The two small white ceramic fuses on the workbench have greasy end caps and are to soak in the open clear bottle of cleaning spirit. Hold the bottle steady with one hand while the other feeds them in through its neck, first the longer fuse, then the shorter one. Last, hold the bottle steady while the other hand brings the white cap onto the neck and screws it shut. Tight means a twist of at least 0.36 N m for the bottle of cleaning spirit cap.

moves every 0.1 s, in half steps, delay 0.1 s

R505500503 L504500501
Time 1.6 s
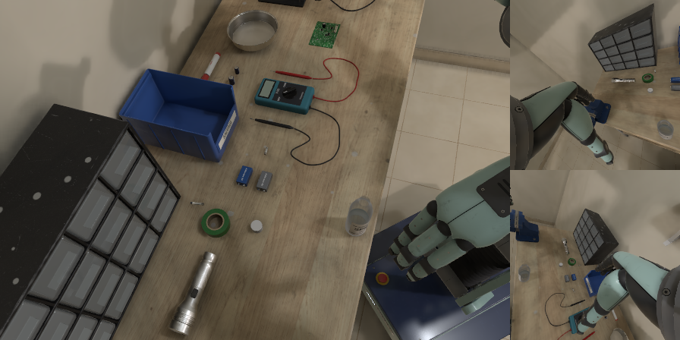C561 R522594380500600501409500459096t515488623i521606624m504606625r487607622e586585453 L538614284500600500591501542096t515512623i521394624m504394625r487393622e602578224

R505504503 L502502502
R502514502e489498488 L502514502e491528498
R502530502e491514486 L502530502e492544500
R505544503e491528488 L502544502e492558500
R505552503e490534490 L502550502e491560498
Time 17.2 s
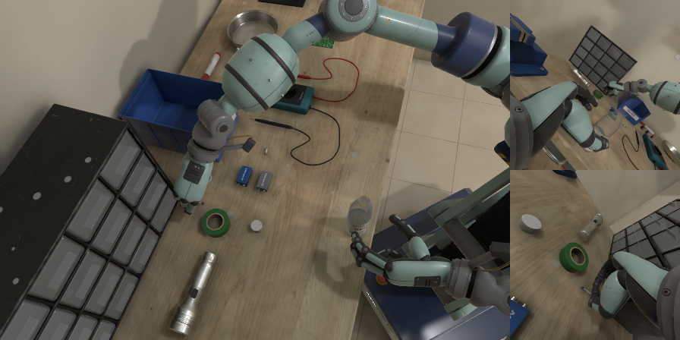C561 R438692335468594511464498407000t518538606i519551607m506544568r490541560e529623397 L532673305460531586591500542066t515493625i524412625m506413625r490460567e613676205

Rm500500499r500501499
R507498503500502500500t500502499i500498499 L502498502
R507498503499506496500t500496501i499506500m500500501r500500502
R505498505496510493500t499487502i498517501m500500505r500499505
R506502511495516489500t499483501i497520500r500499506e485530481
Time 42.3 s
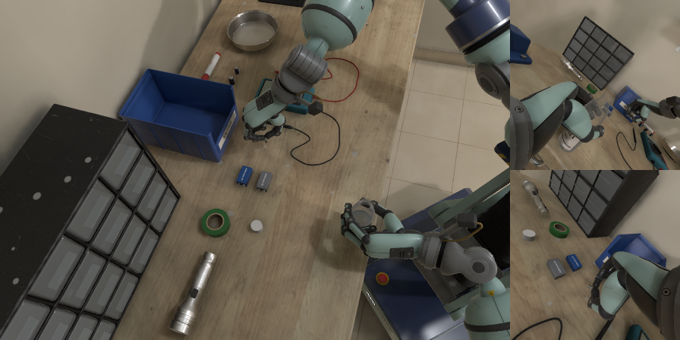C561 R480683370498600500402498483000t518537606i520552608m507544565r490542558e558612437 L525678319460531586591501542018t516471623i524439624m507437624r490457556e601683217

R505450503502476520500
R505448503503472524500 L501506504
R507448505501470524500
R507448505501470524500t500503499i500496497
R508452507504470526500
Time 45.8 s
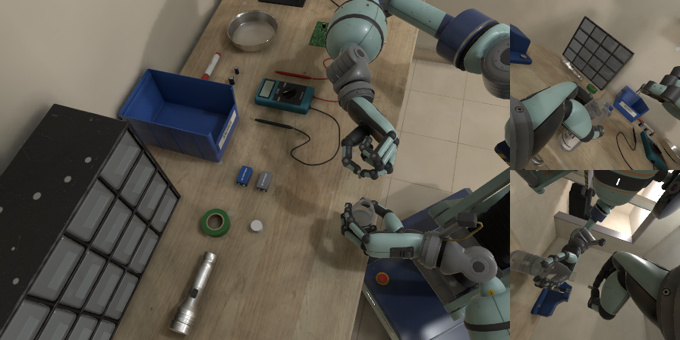C561 R524651322454525415585486449000t518537606i519552608m507544565r490542558e558655450 L526678319460531586591501542018t516471624i524439624m507437624r490457556e601683217

R515514464503474522500
R508516472501482514500
R504514481500490508500
R501510487
R501504494
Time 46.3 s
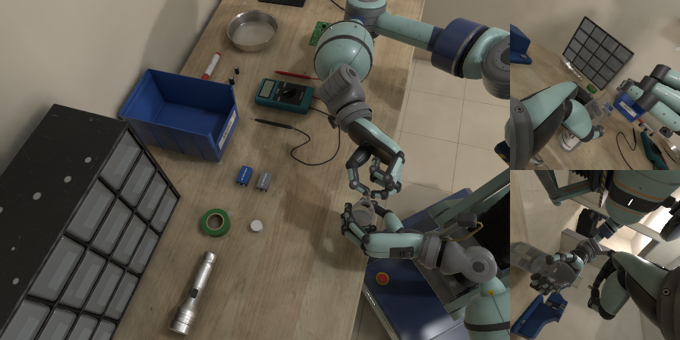C561 R527655314466521408594500465000t518537606i519552608m507544565r490542558e548663440 L525678319460531586591501542018t516471624i524439624m507437624r490457556e601683217

hold
hold
hold
R500500502
hold
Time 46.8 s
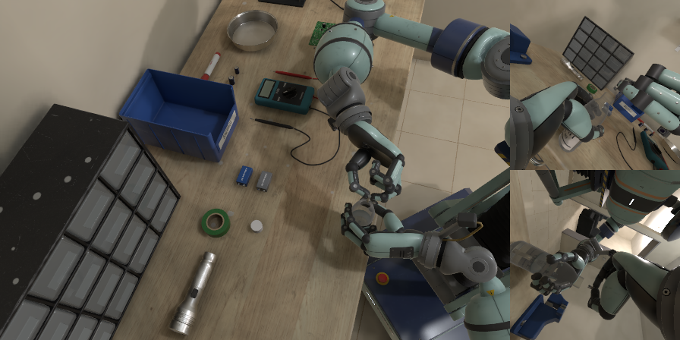C561 R527656313466521408594500465000t518537606i519552608m507544565r490542558e547663439 L526678319460531586591501542018t516471624i524439624m507437624r490457556e601683217

R498500502
R498500500 Lt498481495
hold
hold
hold
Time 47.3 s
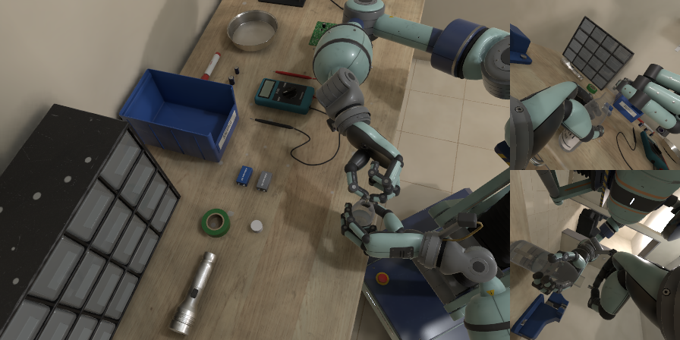C561 R527656313466521408594500465000t518537606i519552608m507544565r490542558e547664439 L526678319460531586591501542018t516471624i524439624m507437624r490457556e601683217

R501502504
R501506506
R501510506
R501512506
R501514504
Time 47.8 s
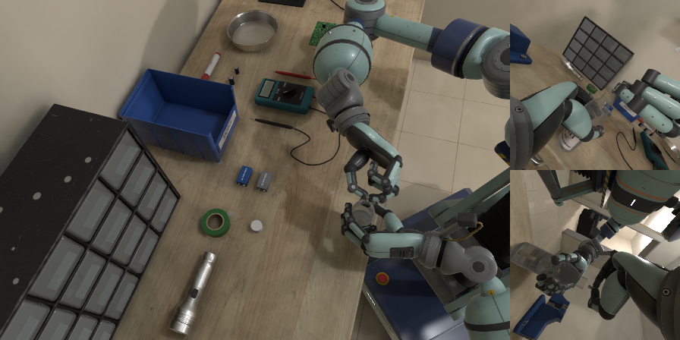C561 R527658314466521408594500465000t518537606i519552608m507544565r490542558e548664440 L526678319460531586591501542018t516471624i524439624m507437624r490457556e601683217

R503512503
R503508503
R500504502t501502500i501497498
R500502502t500501500i500499499
Rt500499500i500501500
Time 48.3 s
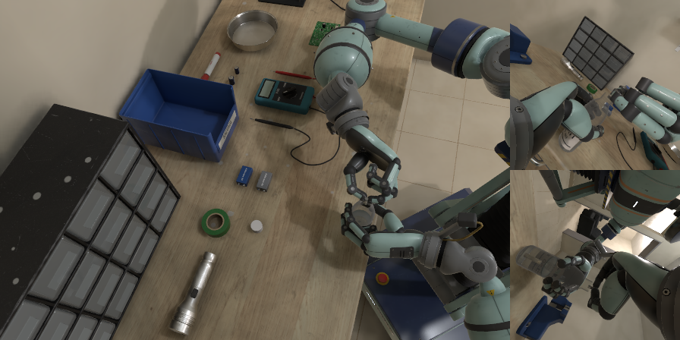C561 R527660314466521408594500465000t518537606i519552608m507544565r490542558e549665440 L526678319460531586591501542018t516471624i524439624m507437624r490457556e601683217

hold
Rt500499500i500501500
Rt500498500i500501500
Rt500496500i499505500m500500502r500499502
Rt500494501i499508500m500499506r500499505
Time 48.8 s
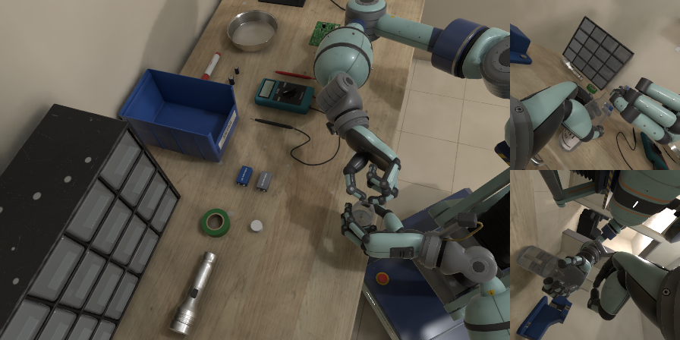C561 R527660314466521408594500465000t518535606i519554608m507544565r490542558e549665440 L526678319460531586591501542018t516471624i524439624m507437624r490457556e601683217

Rt500497500m499500506r500499506
Rm499500502r500499505
R500496502i500503500m500500502r500499504
R502486502t499497500i499505500m500500502
R503474505t499493501i499508500
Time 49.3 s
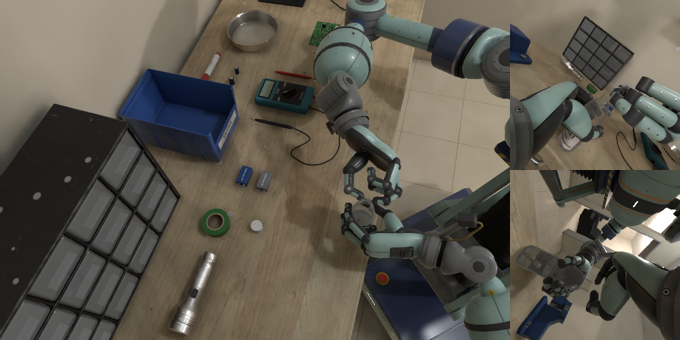C561 R527660314466521408594500465006t518531606i518562608m506544570r490540565e549665440 L526678319460531586591501542018t516471624i524439624m507437624r490457556e601683217

R509454521t499490502i499510500m500500503
R512440534t499490500i499509500
R514448536m500500502
R512468526t500497499
R505486513
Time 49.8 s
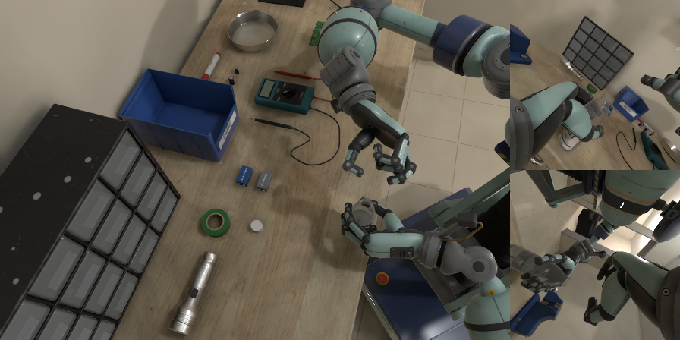C561 R529648320466521408594500465025t516519607i517574608m506544574r490540566e551660443 L526678319460531586591501542018t516471624i524439624m507437624r490457556e601683217

R501496506
hold
hold
Rt500500501i500501502m500500501
Rt500496508i500507510m499501512
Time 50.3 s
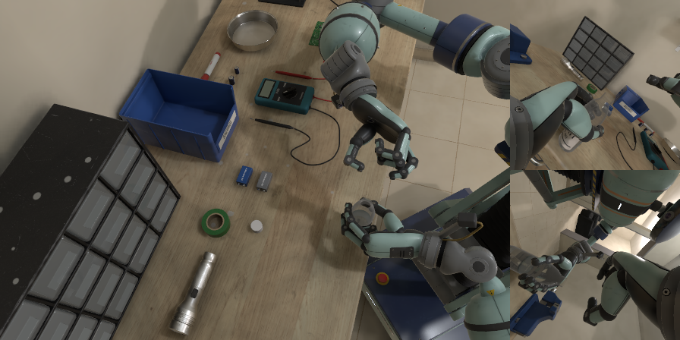C561 R529647321466521408594500465025t517519607i516574608m506544574r490540566e552659444 L526678319460531586591501542018t516471624i524439624m507437624r490457556e601683217

Rt501486516i501519517m498514535
Rt500475516i503526514m499537547
Rt498475509i506522506m501557538
Rt499483501i506511500m502545517
Rt498491498i505504499m502528502
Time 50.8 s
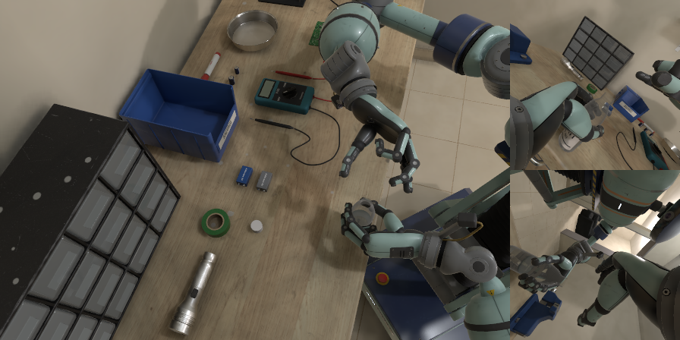C561 R529647321466521408594500465087t516493624i520604625m505587626r490540566e552659444 L526678319460531586591501542018t516471624i524439624m507437624r490457556e601683217

Rt499496499m500512499
Rm500507500
hold
hold
R494498501503504495500t500503501i500497501m500496500
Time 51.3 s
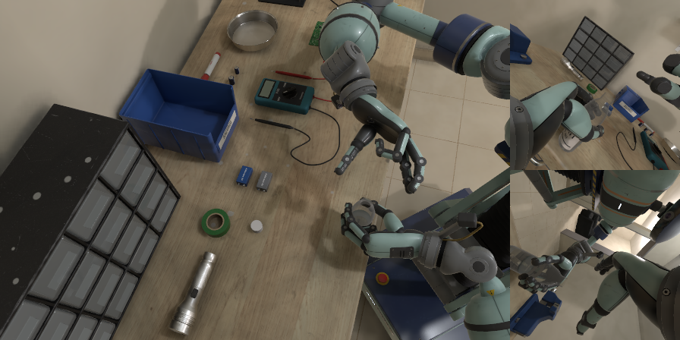C561 R529647321466521408594500465096t515488623i524606624m506606625r490540566e552659444 L526678319460531586591501542018t516471624i524439624m507437624r490457556e601683217

R482498500508510490500t500507501i500493501m500492500
R465500500513516483500t500510501i500490501m500489500
R451500499515522476500t500511501i500489500m500489500
R442498496515524474500t500510500i500490500m500489500e466496468
R441498494517524474500t500511500i500490500m500489500e464490465
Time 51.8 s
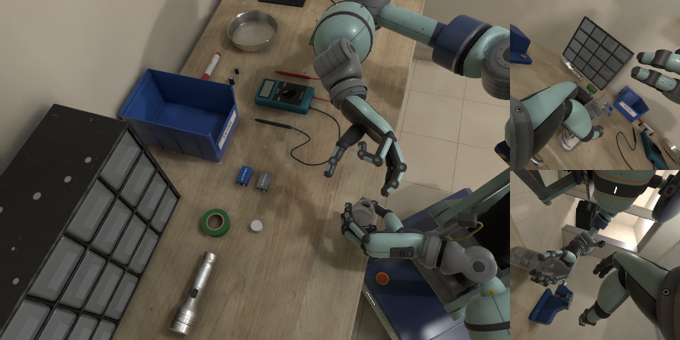C561 R520648321458535416588490453080t515499624i524593625m506594625r490540566e550658442 L526678319460531586591501542018t516471624i524439624m507437624r490457556e601683217

R442498496517522476500t500511500i500489500m500489500e460494458
R442498496517522476500t500511500i500489500m500489500e459494456
R439500495517524474500t500511500i500490500m500494500
R439500495517524474500t500504500i500499500m500498500
R441500494517524474500t500498500i500499500m500499500
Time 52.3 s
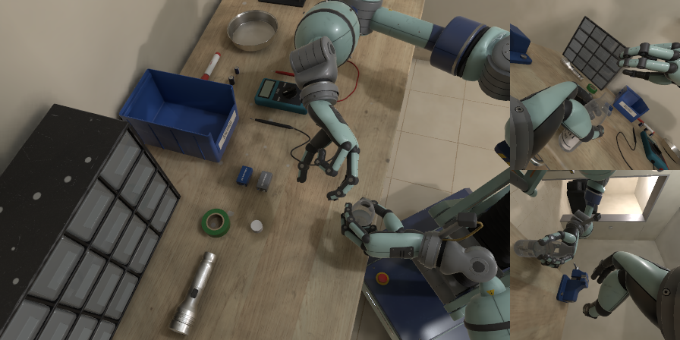C561 R504649320454557432572480434048t515515624i524578626m506579625r490540566e543655435 L526678319460531586591501542018t516471624i524439624m507437624r490457556e601683217

R441498494517524476500t500499500i500498500m500496500
R439498495517524476500t500504500
R439502495517524476500i500498500m500498500
R441508494515524474500t500501500i500499500m500499500
R444514496515524474500t500500499i500499500
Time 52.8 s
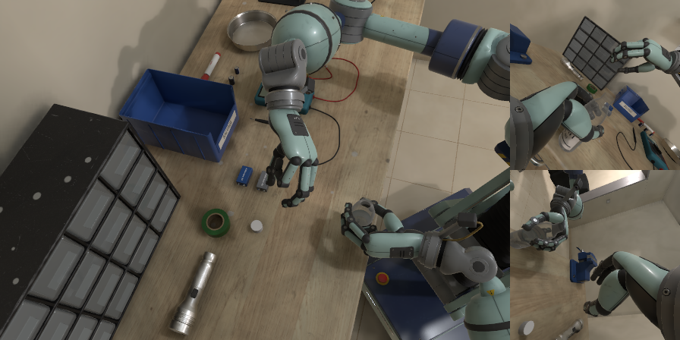C561 R488650319457577452551477417043t515518625i524576626m506576625r490540566e535650425 L526678319460531586591501542018t516471624i524439624m507437624r490457556e601683217

R448526495517524476500t500501500e471482443
R454534496517522476500
R464542496517522476500
R475552497517524476500
R483556498517524476500
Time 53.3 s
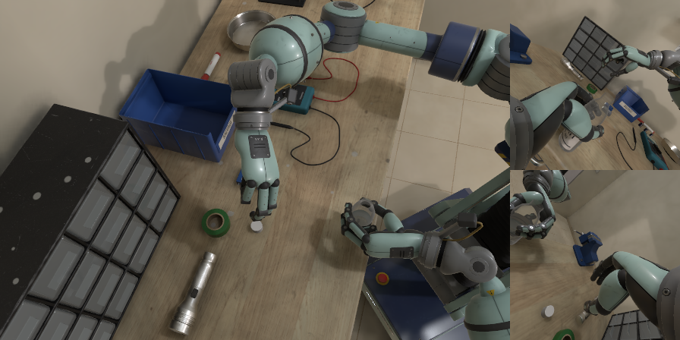C561 R476659319469591473527481406042t515518624i524575626m506575625r490540566e530647415 L526678319460531586591501542018t516471624i524439624m507437624r490457556e601683217

R491558498515524476500 Lt499480494i500505499
R495558497515524476500
R498560498517524474500
R498560498517522474500
R499558496515520476500e486506454
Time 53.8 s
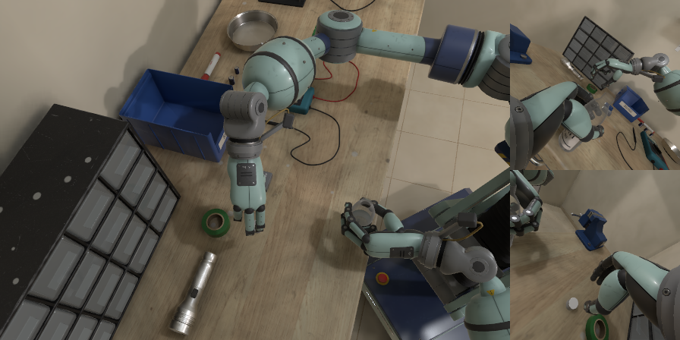C561 R474676319489599492502492400042t515519625i524575626m506575625r490540566e527648409 L526678319460531586591501542018t516471624i525439624m507437624r490457556e601683217

R500548498513516483500
R500538500508512490500
R502526502503506495500
R502516502
R502506502
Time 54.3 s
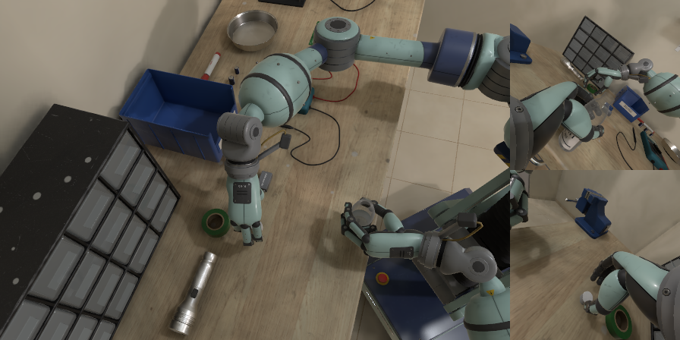C561 R474686318500600500491500400042t515519625i524575626m506575625r490540566e526649405 L526678319460531586591501542018t516471624i525439624m507437624r490457556e600683217

hold
hold
hold
hold
R502498502
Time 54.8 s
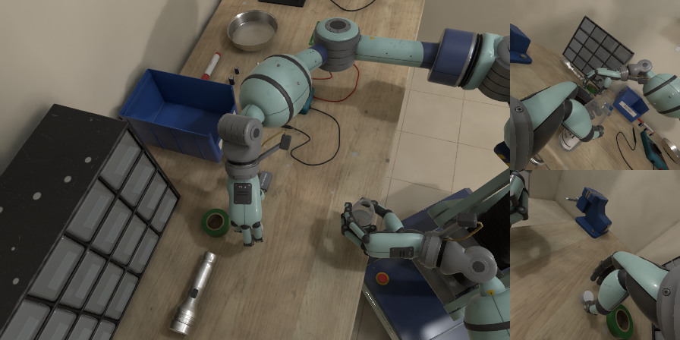C561 R474687318500600500491500400042t515519625i524575626m506575625r490540566e526650406 L526678319460531586591501542018t516471624i525439624m507437624r490457556e601683217

R504496501
hold
hold
hold
R502502502
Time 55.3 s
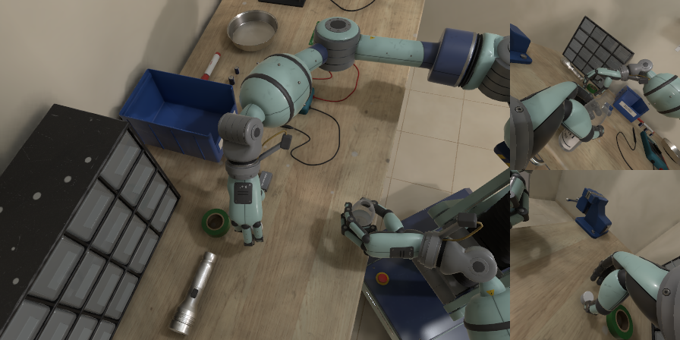C561 R474687318500600500491500400042t515519625i524575626m506575625r490540566e526650406 L526678319460531586591501542018t516471624i525439624m507437624r490457556e601683217

R501504504
R499506506
R500506508
R501508506
R503510503 Lt500481494
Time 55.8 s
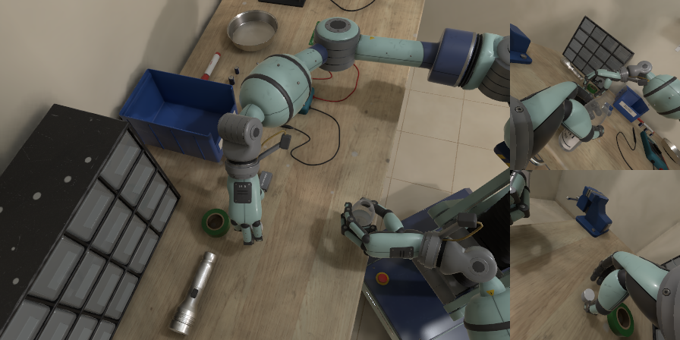C561 R474688320500600500491500400042t515519625i524575626m506575625r490540566e526650406 L526678319460531586591501542018t516471624i525439624m507437624r490457556e601683217

R502510502
R502510502
R502510502
R502510502
R502510502
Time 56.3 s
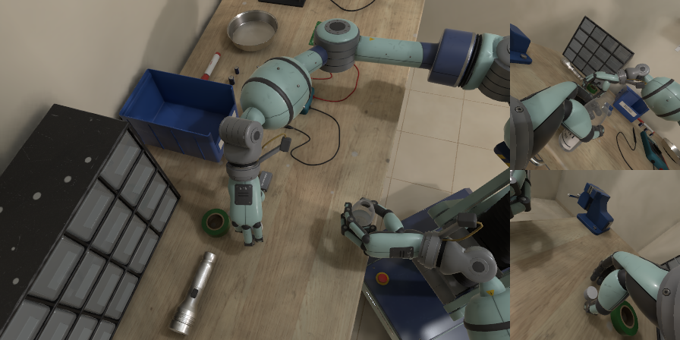C561 R474691320500600500491500400042t515519625i524575626m506575625r490540566e526652407 L526678319460531586591501542018t516471624i525439624m507437624r490457556e600683217

R502512502
R502512500
R502512500
R502510502
R502500502 L502498500500500500500
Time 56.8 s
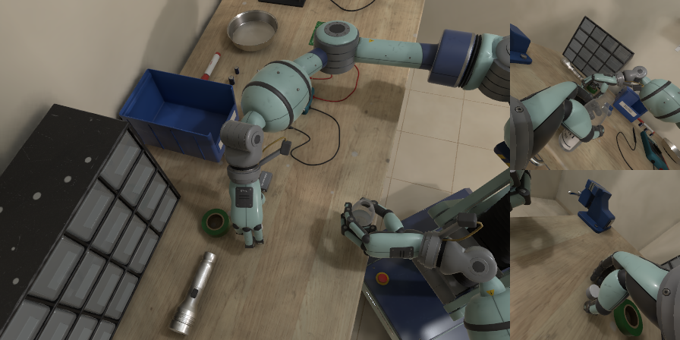C561 R474694320500600500491500400042t515518625i524575626m506575625r490540566e526653407 L526678319460531586591501542018t516471624i525439624m507437624r490457556e601683217

hold
hold
Ri500501500
hold
hold
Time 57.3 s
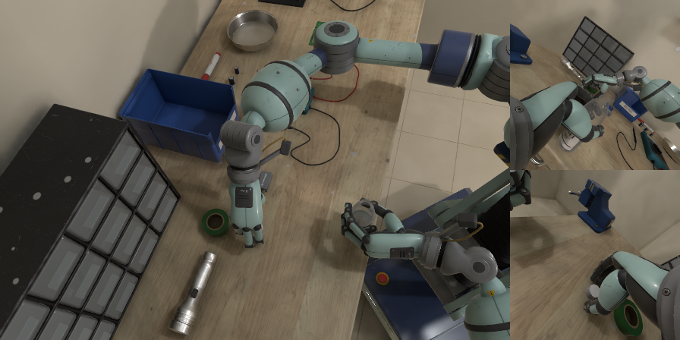C561 R474694320500600500491500400042t515518625i524575626m506575625r490540566e526653407 L526678319460531586591501542018t516471623i525439625m507437624r490457556e601683217

R504498501
Rt500502500i500498500m500498500 Li498506498
Rt500505500i500494500m500495500
R502498502t500509500i500491500m500491500
Rt500511500i500489500m500489500
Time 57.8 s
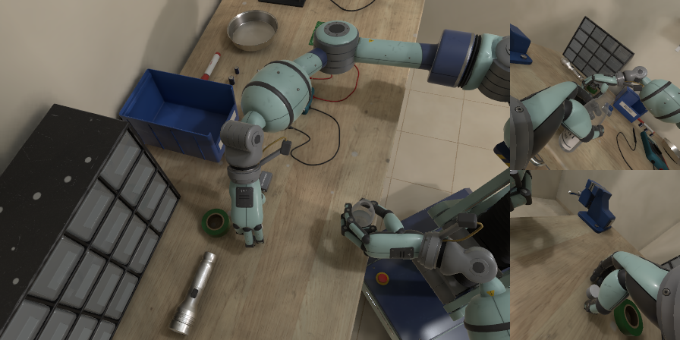C561 R474694320500600500491500400036t515521625i524572626m506572625r490540566e526653407 L525678319460531586591501542017t516471623i524439624m507437624r490457556e601683217

Rt500507499i499496499m500497499
Rt502522493i498488497m500490496r500501498
Rt504535485i497482494m499483492r500500497
Rt503528489i498484495m499484494
Rt502523491i499486495m500486494r500500497 L503500503
